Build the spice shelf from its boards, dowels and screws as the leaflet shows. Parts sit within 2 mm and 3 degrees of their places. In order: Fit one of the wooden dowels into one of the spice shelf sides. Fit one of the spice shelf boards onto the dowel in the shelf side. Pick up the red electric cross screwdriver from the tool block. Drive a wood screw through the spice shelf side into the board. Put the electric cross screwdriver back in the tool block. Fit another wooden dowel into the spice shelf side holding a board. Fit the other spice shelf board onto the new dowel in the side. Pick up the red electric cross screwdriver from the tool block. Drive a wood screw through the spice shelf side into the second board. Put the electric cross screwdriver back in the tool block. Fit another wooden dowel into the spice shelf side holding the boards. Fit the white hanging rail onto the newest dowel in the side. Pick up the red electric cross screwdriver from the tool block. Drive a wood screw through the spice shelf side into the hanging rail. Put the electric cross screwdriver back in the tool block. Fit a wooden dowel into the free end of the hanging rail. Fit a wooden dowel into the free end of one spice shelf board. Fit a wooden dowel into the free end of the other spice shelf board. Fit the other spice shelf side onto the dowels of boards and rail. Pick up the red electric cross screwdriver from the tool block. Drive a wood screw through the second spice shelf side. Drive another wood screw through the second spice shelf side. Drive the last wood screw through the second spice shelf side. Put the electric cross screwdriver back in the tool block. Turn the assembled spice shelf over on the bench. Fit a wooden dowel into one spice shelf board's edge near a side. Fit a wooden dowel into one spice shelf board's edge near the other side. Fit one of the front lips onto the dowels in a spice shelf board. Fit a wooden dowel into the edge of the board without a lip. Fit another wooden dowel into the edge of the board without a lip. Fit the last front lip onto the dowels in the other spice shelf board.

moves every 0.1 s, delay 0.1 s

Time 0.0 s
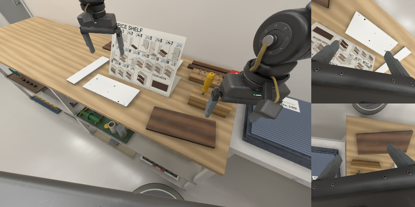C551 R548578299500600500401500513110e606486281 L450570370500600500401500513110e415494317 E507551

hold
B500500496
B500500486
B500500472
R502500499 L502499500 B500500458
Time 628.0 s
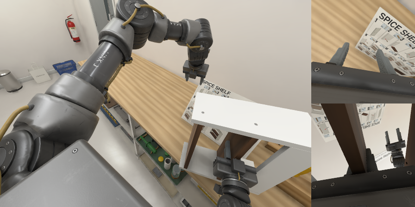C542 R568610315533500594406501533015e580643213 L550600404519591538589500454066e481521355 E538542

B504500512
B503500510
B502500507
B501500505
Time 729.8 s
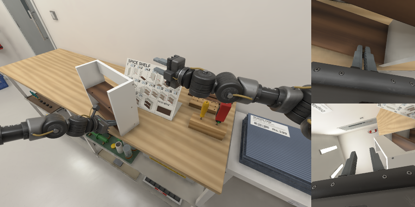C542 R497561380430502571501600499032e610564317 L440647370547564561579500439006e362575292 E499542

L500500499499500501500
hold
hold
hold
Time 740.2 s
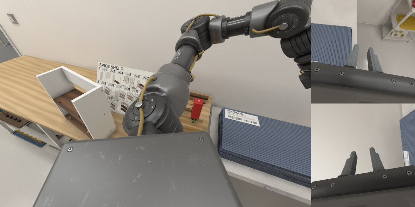C542 R648561240566502575499600499032e593564123 L628562317563566459449495414022e535534379 E585542

L506514543486475517500
L505516547485472518500
L502518549485471518500
L499520548485471517500
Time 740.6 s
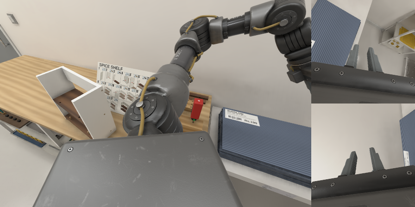C542 R648561240566502575499600499032e593564123 L630568333560572465482470406022e534535379 E585542

L495522549486471517500
L491525552486469517520e495504503
L487528553487468517500e492504504
L484530552488468516500
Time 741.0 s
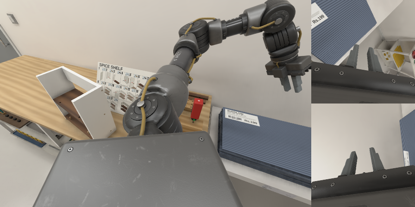C542 R648561240566502575499600499032e593564123 L628578356553581474536451421027e532538381 E585542

L480531551489468515500e492505504
L478532549490469514500e492504504
L475533548490469513500e489505505
L472535547491469513500e491504504
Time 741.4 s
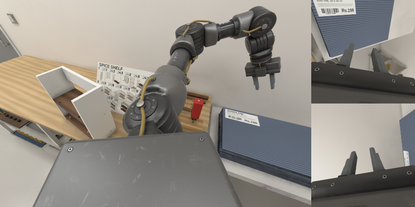C542 R648561240566502575499600499032e593564123 L621589375546587481571452449042e529539382 E585542

L469536547492469513500e491507504
L467535545493469512500e490511505
L466536542494470511500e490512505
L465535539495472510500
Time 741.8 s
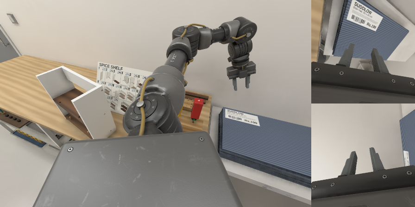C542 R648561240566502575499600499032e593564123 L609604394536592488592462491042e525542384 E585542

L462535539496472510500
L460535539496471510500
L459535537497471509500
L458534535498471508500
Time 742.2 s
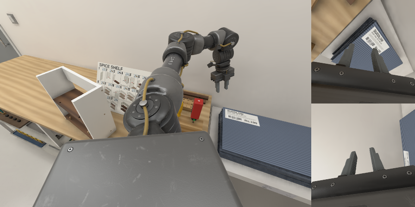C542 R648561240566502575499600499032e593564123 L591620411525597495591478536042e520549386 E585542

L459532533498473508500
L459530531499474507500
L458529530500474507500
L454529530500473507500
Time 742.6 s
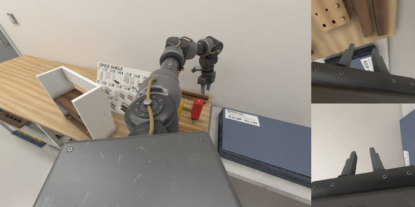C542 R648561240566502575499600499032e593564123 L577632423517599500575487565042e518553386 E585542

L454527529501474507500
L456524526501476506500
L466518520501481505500
L476513514501486503500
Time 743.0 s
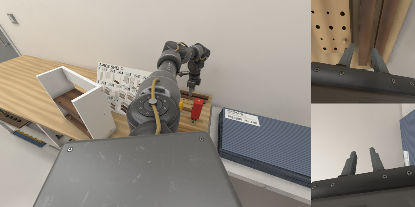C542 R648561240566502575499600499032e593564123 L557644436506600505544493589042e516558387 E585542

L488506507501493502500
hold
hold
hold
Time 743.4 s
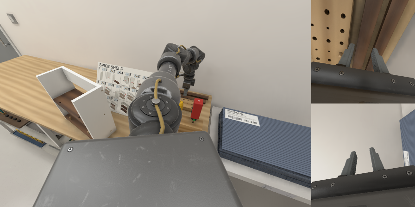C542 R648561240566502575499600499032e593564123 L552646439503600506536493593042e516559387 E585542

hold
L501500499
hold
L501500499
hold
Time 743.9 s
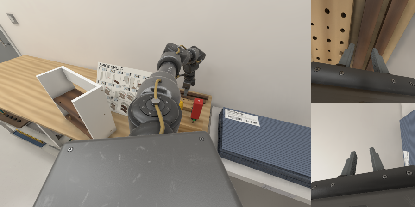C542 R648561240566502575499600499032e593564123 L552646438503600506536493593042e516559387 E585542

hold
L500504500
L500508500
L499512501
L499514501501500500500
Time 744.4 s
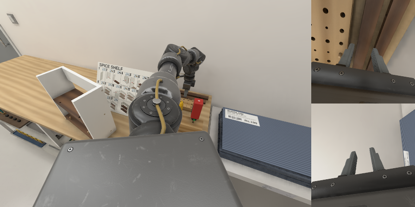C542 R648561240566502575499600499032e593564123 L552649438503600506536493593042e516560387 E585542

L500515501
L500513501
L500512501
L500510500
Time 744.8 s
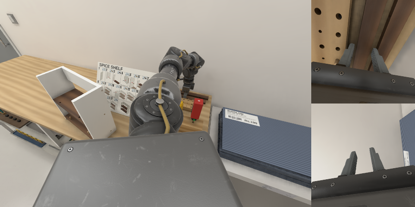C542 R648561240566502575499600499032e593564123 L552654439503600507536492593042e518563386 E585542

L500508500
L500505500
L500503500
hold
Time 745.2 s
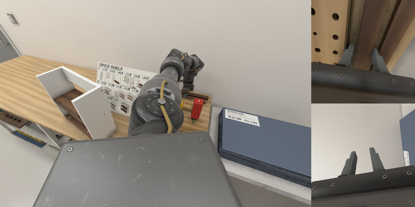C542 R648561240566502575499600499032e593564123 L552657439503600507536493593042e519565386 E585542

hold
L500501500500500500460
L500501500500500500460
L500501501500500500460
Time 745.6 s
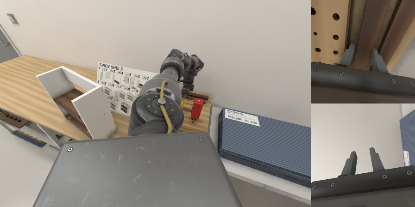C542 R648561240566502575499600499032e593564123 L552657439503600507536493593035e519565386 E585542

hold
hold
hold
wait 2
R500494496 L500498500
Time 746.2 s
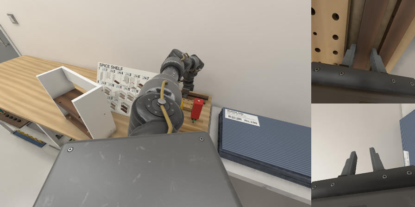C542 R648561240566502575499600499032e593564123 L552657439503600507536493593035e519565386 E585542

R501486490 L500493500
R502475481 L500484500
R502465472 L500474498
R502456465 L504467492
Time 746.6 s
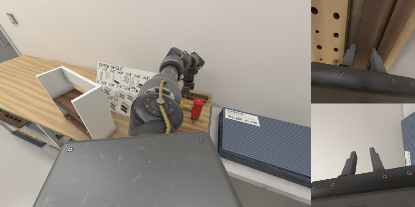C542 R649555234566502575499600499032e592561119 L552654439503600507536493593035e518563386 E585542

R503452463e483465474 L509465484e485480504
R503454465e483467478 L518466472e485481503
R503458468e483472480 L525466461
R503470476 L529466454
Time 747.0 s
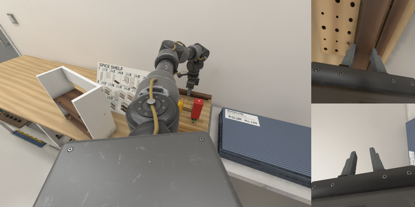C542 R650536221566501575499600499032e586548110 L558640431503600507536492593035e513556388 E585542

R502480484 L528465452
R501491492e497495498 L525469456e503483499
R501496497e499498499 L520473462e505478498
L518473463e508471496
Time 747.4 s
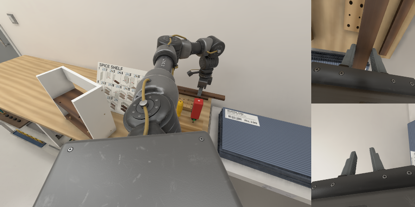C542 R650529215566502575499600499032e582542106 L569625412503600508536492593035e511548388 E585542

L518470458e509469495
L519464452e513463492
L519461448e514462490
L517460447e515462488
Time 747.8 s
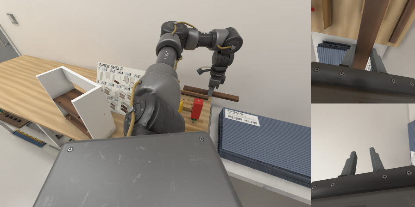C542 R651529215566502575499600499032e582542105 L577612393503600508536492593035e515535385 E585542

L514460447e514462486
L512461447e514462484
L510461447e514463482
L508461447e514464481
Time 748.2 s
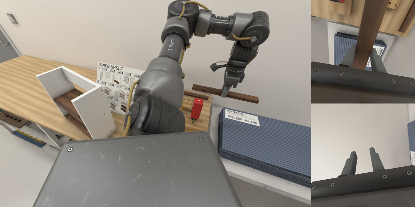C542 R651529215566502575499600499032e582542106 L581598375503600508536492593035e519523380 E585542

L506462448e513467480
L505464448e513468479
L504464447e512467476
L503464444e510460470
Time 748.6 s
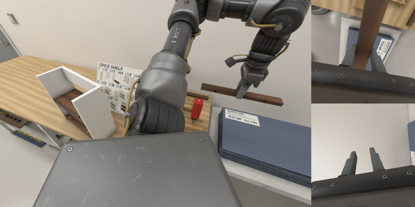C542 R651529215566502575499600499032e582542106 L584581352503600508536492593035e526506370 E585542

L501464442e509461467
L501465442e510466467
L501468443e511472468
L503471444e513474467
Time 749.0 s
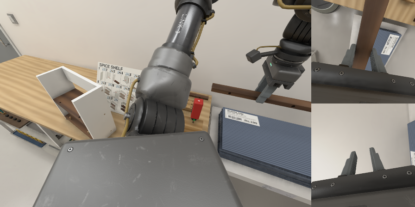C542 R651529215566502575499600499032e582543106 L584569332503600508536492593035e528495360 E585542

L504473442e514476464
L506474439e516477460
L508476436e519479456
L511479435e521482454
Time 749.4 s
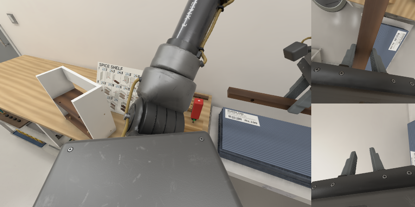C542 R651529215566502575499600499032e582542105 L586558309503600508536492593035e534484345 E585542

L514483435e522485451
L518486436e520486445
L522489436e517487440
L524491438e517493440
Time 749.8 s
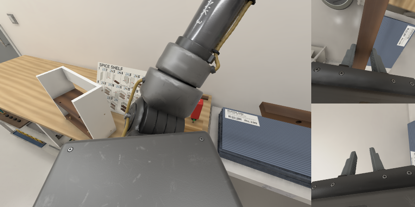C542 R651529215566502575499600499032e582542106 L592551284503600508536492593035e541477325 E585542

L525494442e519499443
L523497451
L519499464
L512499477
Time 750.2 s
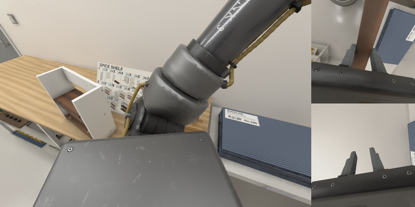C542 R651529215566502575499600499032e582543106 L602549262502600508536492593035e549476299 E585542

L506499490
hold
L499500500
hold
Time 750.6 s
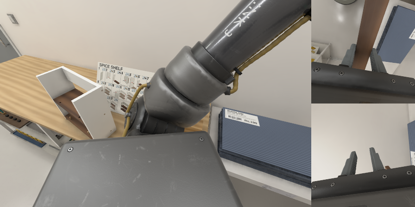C542 R651529215566502575499600499032e582542106 L603549259503600507536493593035e551477296 E585542

hold
hold
hold
R499499499
L499500501
